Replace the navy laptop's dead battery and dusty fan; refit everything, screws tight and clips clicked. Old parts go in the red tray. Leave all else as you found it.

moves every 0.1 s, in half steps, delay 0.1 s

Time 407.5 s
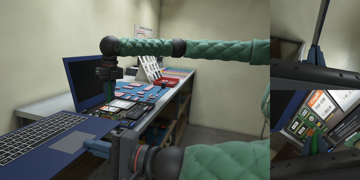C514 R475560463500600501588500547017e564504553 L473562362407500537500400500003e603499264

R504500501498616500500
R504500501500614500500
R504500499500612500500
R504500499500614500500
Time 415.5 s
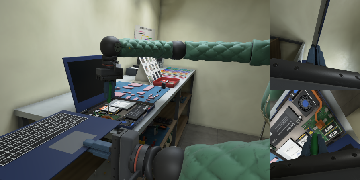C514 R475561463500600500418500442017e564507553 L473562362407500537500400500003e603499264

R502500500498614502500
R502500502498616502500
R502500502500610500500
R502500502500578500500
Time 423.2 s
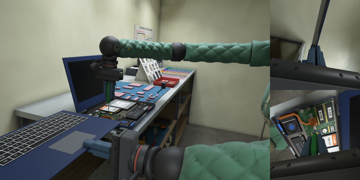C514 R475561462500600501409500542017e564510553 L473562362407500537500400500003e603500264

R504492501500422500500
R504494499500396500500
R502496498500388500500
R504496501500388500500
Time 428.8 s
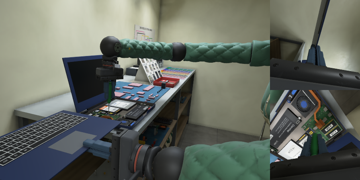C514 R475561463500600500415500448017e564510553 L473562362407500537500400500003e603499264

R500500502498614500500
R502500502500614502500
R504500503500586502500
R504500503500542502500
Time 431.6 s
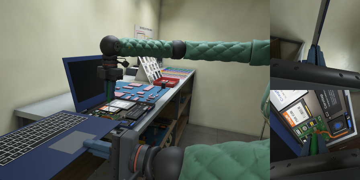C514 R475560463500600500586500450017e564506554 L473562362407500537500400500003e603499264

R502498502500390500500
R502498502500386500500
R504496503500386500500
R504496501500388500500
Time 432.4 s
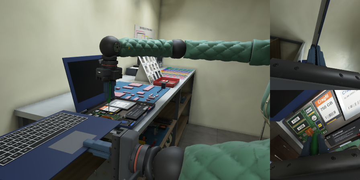C514 R475561463500600501565499576017e564505553 L473562362407500537500400500003e603499264

hold
R504506501500508498500
R504506501500546498500
R504508501500586500500
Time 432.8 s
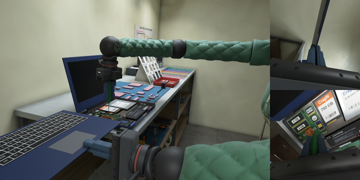C514 R475561463500600501566500575017e564505553 L473562362407500537500400500003e603499264

R506508501498610500500
R506508501498616500500
R504508501498618500500
R504508499500616498500
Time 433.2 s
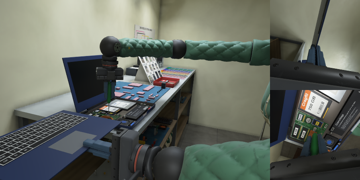C514 R475561463500600500599500517017e564506554 L473562362407500537500400500003e603499264

R504508499500614500500
R504508499498612500500
R504508501498614500500
R504508499498616500500e495526485
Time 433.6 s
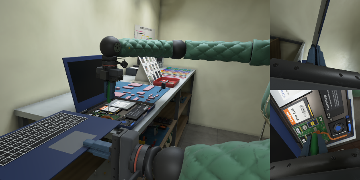C514 R475561463500600501581500441017e564506553 L473562362407500537500400500003e603499264

R504508499500614502500
R504508499498614502500
R502508500498614500500
R502508500498618500500
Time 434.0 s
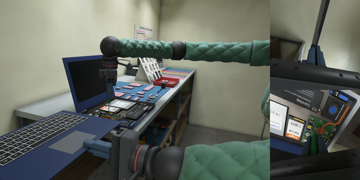C514 R475561463500600500513500401017e564508553 L473562362407500537500400500003e603499264

R502508498500614502500
R502508500500614502500
R502508500498614502500
R502508500498604502500
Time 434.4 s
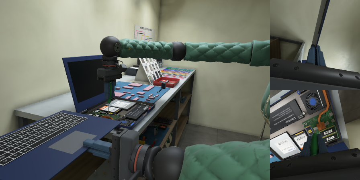C514 R475561462500600501437500422017e564509553 L473562362407500537500400500003e603499264

R502508500498576500500
R502508500500552500500
R502508500500542500500
R504496501500492500500
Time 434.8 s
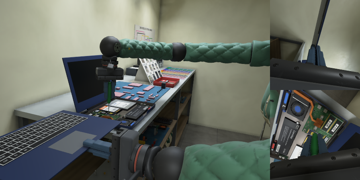C514 R475561462500600500406500467017e564510553 L473562362407500537500400500003e603499264

hold
hold
hold
L504494501
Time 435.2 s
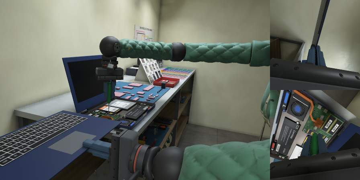C514 R475561462500600500407500464017e564510553 L473562362407500537500400500003e603499264

R502494502
R502488502
R504482501498486500500
R504480499498446502500
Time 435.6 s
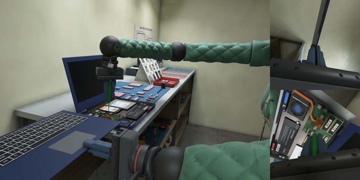C514 R475560463500600500407500464017e564509553 L473562362407500537500400500003e603499264

R502482498500408502500
R501486496500390500500
R501492494500388500500
R499496492500386500500
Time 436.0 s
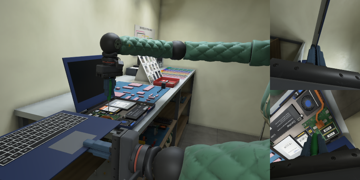C514 R475557462500600500439500420017e564507553 L473562362407500537500400500003e603499264

R497498491500388500500
R498498489500386500500
R498498487500388502500
R498496486500388502500
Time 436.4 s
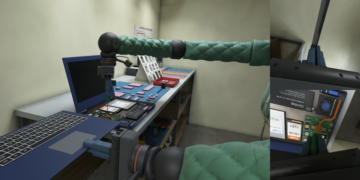C514 R474557460501600500516500401017e563506551 L473562362407500537500400500003e603499264

R496496485500386500500
R496496485500384500500
R495496485500386500500
R495496485500388500500
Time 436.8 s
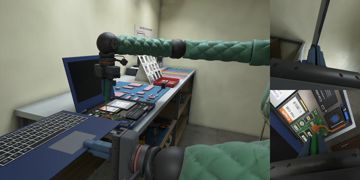C514 R473557457500600500583500445017e562505547 L473562362407500537500400500003e603499264

R496496485500386500500
R496496485500388500500
R496496487500386500500
R496496487500386500500
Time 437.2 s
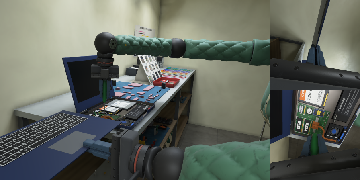C514 R471557453500600501598500521017e561504544 L473562362407500537500400500003e603499264

R498496489500386500500
R499498492500386500500
R499500494500384500500
R501502496500388500500
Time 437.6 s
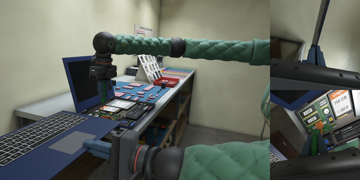C514 R470557451500600501551499586017e560503541 L473562362407500537500400500003e603499264

R501500496500388500500
R502500498500388500500
R502500500500394500500
R502500500500430500500
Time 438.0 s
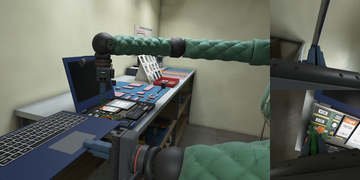C514 R470558450500600500474499597017e560503540 L473562362407500537500400500003e603499264

R502498500500472500500
R504496501
hold
hold
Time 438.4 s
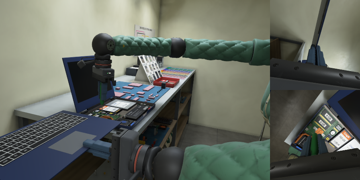C514 R470559450500600500445499584017e560503540 L473562362407500537500400500003e603499264

hold
hold
R504494503
hold
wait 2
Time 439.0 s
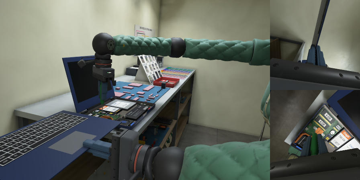C514 R470558450500600500446499584017e560503540 L473562362407500537500400500003e603499264

R502500498500494500500
R502504498500490500500
R502506498
R502504500
R502504500
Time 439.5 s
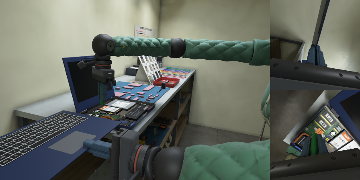C514 R470560450500600501442500581017e560504540 L473562362407500537500400500003e603499264

R504502503500506500500
R504500503500544502500
R504500503500586502500e495516483
R502500502500608500500
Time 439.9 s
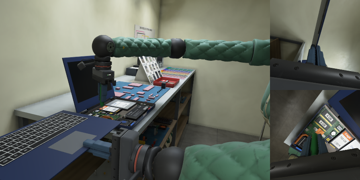C514 R470560450500600500452500588017e560504540 L473562362407500537500400500003e603499264

R502500502500614500500
R504500503500614500500
R504500501500614502500
R504500501500614502500
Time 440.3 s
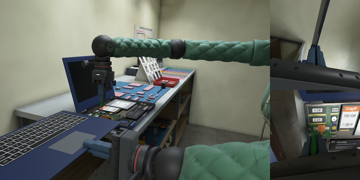C514 R469560450500600501518499598017e560505540 L473562362407500537500400500003e603499264

R504500501500612500500
R504500501498614500500
R504500501498612502500
R506500501500614502500
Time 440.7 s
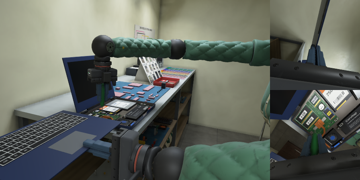C514 R470560450501600501588499547017e560506540 L473562362407500537500400500003e603499264

R504500501500616500500e495520481
R504500501500614500500 Le487506504
R504500501498612500500
R504500501500614502500
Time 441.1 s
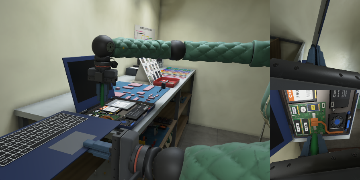C514 R470560450501600501595500468017e560507540 L473563362407500537500400500003e603500264

R504500499500612500500
R504500499500614500500
R504500499498614500500
R504500499498612500500e497522483
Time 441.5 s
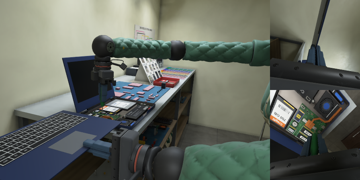C514 R470560450501600501542500409017e560507540 L473562362407500537500400500003e603499264

R502500498500612500500
R502500498500614500500
R502500500498612502500
R502500500498610502500
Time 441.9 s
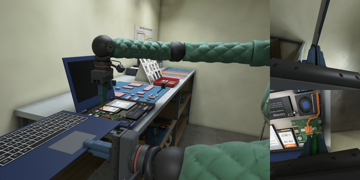C514 R470560450501600500463501407017e560509539 L473562362407500537500400500003e603499264

R502500500500612502500
R502500500500614500500
R502500500500612500500
R502500500500612502500
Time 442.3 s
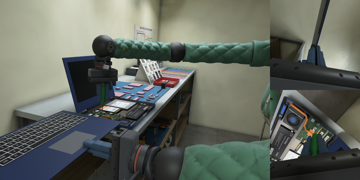C514 R470560450500600500407500463017e560510540 L473562362407500537500400500003e603499264

R502500500500614502500
R502500502498594502500
R502500502498550500500
hold
